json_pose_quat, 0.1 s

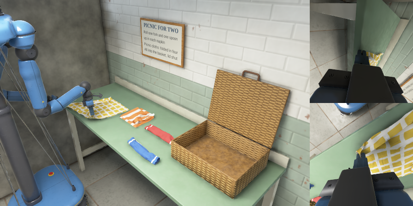R 405 -181 887, 7 0 -100, 33 94 2, 2. L 345 201 833, 79 -6 -61, 61 -5 79, 2. Base. Camera -262 -1644 1772, 58 66 -47, 74 -67 -3
{"right": {"position": [0.405, -0.181, 0.887], "rotation": [0.036, 0.170, 0.985, 0.005], "gripper": 0.002}, "left": {"position": [0.345, 0.201, 0.833], "rotation": [0.323, 0.660, 0.609, 0.299], "gripper": 0.002}, "base": [0.000, 0.000, 0.000]}

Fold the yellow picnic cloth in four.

{"right": {"position": [0.406, -0.181, 0.887], "rotation": [0.035, 0.169, 0.985, 0.005], "gripper": 0.003}, "left": {"position": [0.346, 0.200, 0.837], "rotation": [0.322, 0.662, 0.609, 0.296], "gripper": 0.003}}
